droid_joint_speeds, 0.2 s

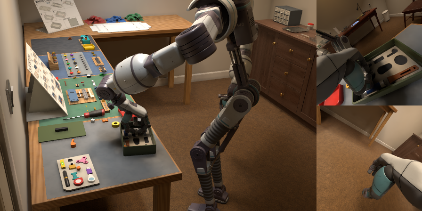R joints 11 63 -86 110 -23 -82 160, 74 -415 515, 0 -1 -100, 50 -86 1, 60, tips 21 18 153, 30 98 155, 6 98 154. L joints 94 106 -108 110 106 -87 -146, 215 632 862, 0 0 -100, 80 61 0, 0, tips 24 -43 133, 27 -70 135, 9 -56 79. Torso joints 501. Base. Camera -431 1791 1676, 38 -81 -45, -90 -43 2

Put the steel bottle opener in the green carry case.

[0.00, 0.00, 0.00, 0.00, 0.00, 0.00, 0.00, 0.50, 0.000, 0.000, 0.000, 0.000, 0.000, 0.000, 0.000, 0.000, 0.000, 0.00, 0.00, 0.00, 0.00, 0.00, 0.00, 0.00, 0.99, 0.000, 0.000, 0.000, 0.000, -0.005, -0.001, 0.000, 0.000, 0.000, 0.000, 0.000, 0.000, 0.00]
